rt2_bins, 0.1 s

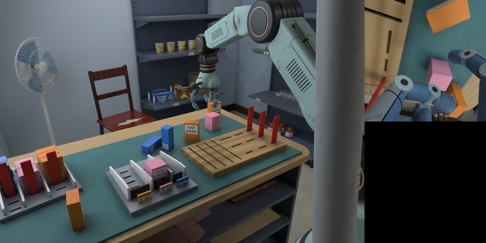R 574 -119 1002, 0 -4 -100, 96 -26 1, 61, tips 0 28 103, 38 22 147, -37 22 147. Base. Camera -195 536 1378, 76 -52 -40, -57 -82 -3

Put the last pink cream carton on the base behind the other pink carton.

0 135 113 125 130 128 143 146 128 128 128 128 128 128 128 128 128 128 128 128
